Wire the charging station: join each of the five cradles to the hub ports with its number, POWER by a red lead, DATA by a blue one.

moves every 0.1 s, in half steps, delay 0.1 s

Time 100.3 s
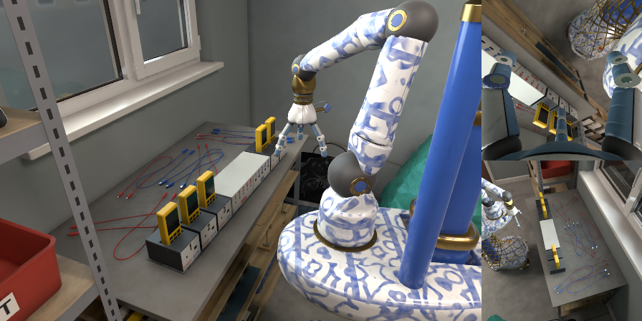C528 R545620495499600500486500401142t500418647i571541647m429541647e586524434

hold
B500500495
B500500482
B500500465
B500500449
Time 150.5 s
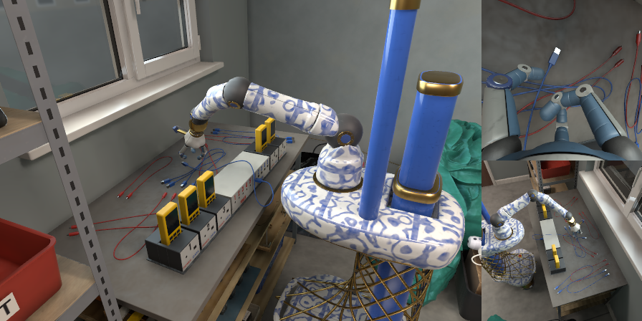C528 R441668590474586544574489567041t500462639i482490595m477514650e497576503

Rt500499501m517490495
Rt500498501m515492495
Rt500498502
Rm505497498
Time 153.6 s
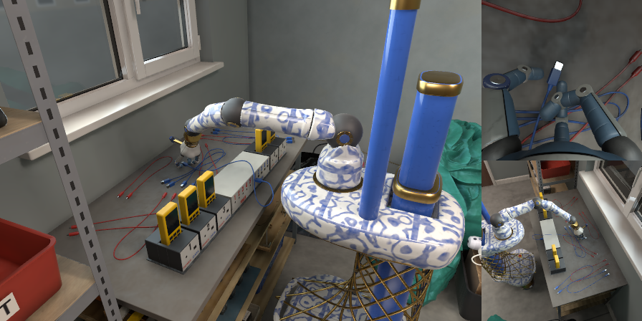C528 R434682596477586545578488562026t500462639i482490595m496502644e494595509

Rt500501499
hold
hold
R500498500
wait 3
Rt500517500
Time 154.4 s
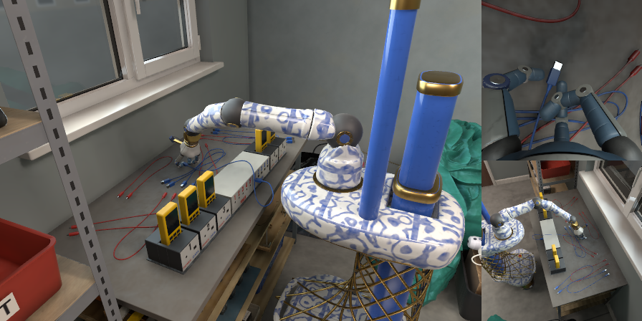C528 R434682596477586545578488562026t500463638i482490595m496502644e494595509

Rt500517504
Rt500517504
Rt500518501
Rt500522496m500497499
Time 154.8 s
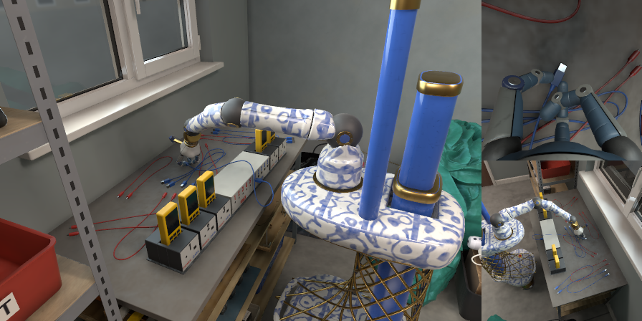C528 R434681596476586545578488562016t500480643i482490595m496506645e494594509

Rt500526491m501492498
Rt500529484m502484495
Rt500528483m506476491
Rt500523485m511473488
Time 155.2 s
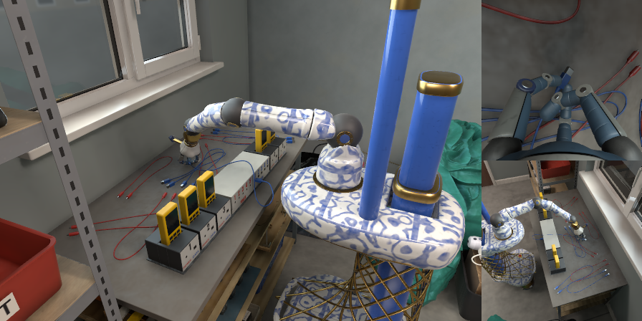C528 R434681596476586545578488562014t500493643i482490595m493516648e494594509

hold
hold
hold
hold
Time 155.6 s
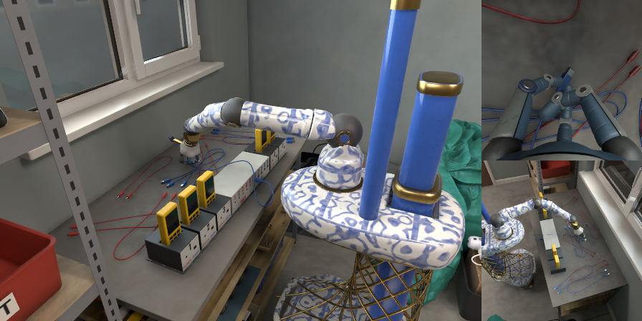C528 R434681596476586546578488562014t500493643i482490595m493517648e494594509

hold
Rt500491501m503493499
Rt500485501m500499500
Rt500484501
Rt500485500m499502501
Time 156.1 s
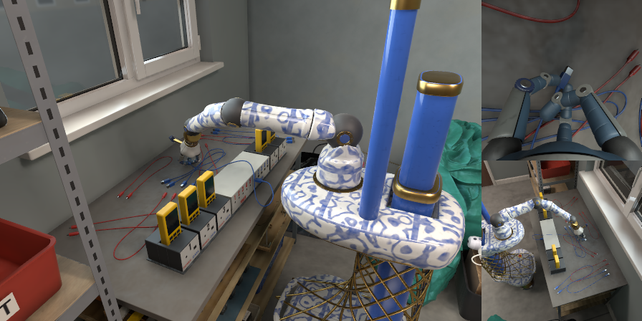C528 R434681596477586545578488562019t500483644i482490595m495515647e494594509

Rt500503498m498502501
Rt500514497
Rt500518496
Rt500508500
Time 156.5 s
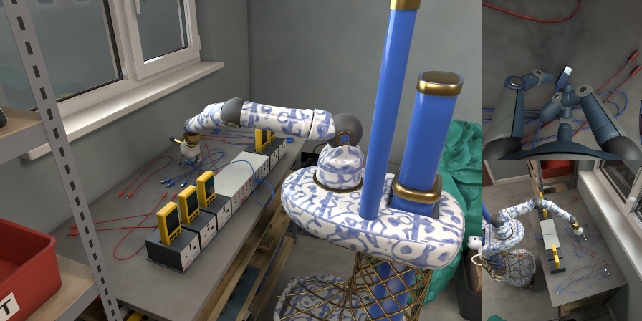C528 R434682596477586545578488562018t500486642i482490595m495516647e494594509

hold
Rt500501499
Rt500501497
Rt500497498
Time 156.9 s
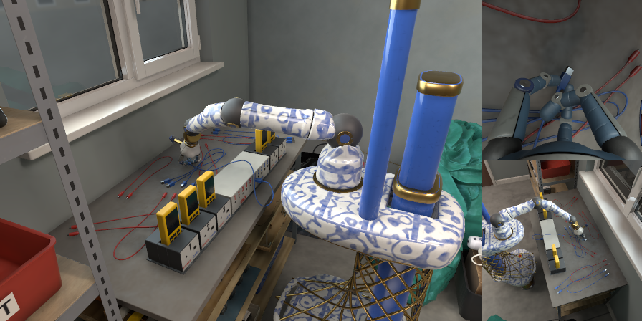C528 R434681596477586545578488562017t500490642i482490595m495517647e494594509

Rt500496498
Rt500497498
Rt500501500
Rt500502503
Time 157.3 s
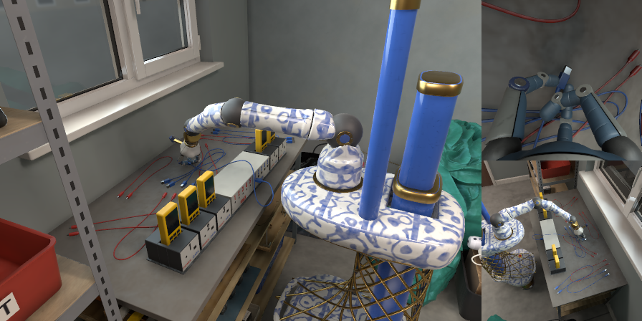C528 R434681596477586545578488562019t500486639i482490595m495517647e494594509

Rt500508502
hold
Rt500512496
Rt500515491
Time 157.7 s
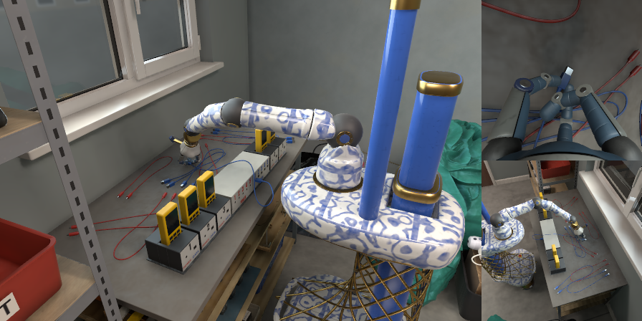C528 R434681596477586545578488562016t500492642i482490595m495518647e494594509

Rt500514490
Rt500509493
Rt500503495
Rt500498497
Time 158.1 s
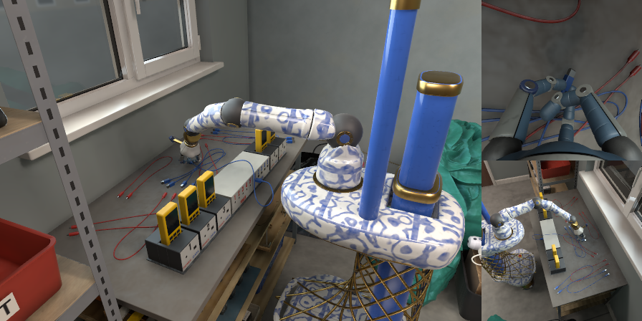C528 R434681596477586545578488562015t500500637i482490595m494524648e494594509

Rt500495498
Rt500495505
hold
Rt500501505
